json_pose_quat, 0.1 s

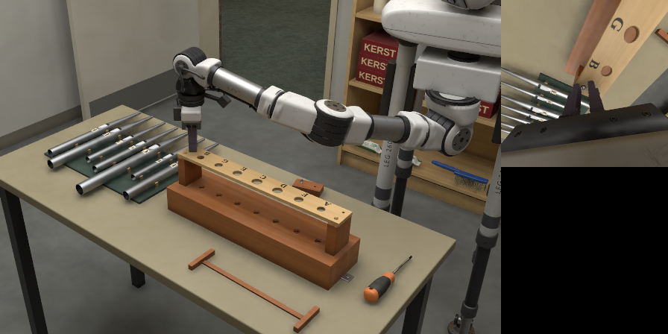R 523 -578 171, 0 0 -100, 88 48 0, 15. Base. Camera 1710 153 933, -78 -37 -51, -44 90 1
{"arm": {"position": [0.523, -0.578, 0.171], "rotation": [0.001, 0.509, 0.861, 0.000], "gripper": 0.015}, "base": [0.000, 0.000, 0.000]}

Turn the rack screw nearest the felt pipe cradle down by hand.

{"arm": {"position": [0.524, -0.578, 0.169], "rotation": [0.001, 0.281, 0.960, 0.000]}}
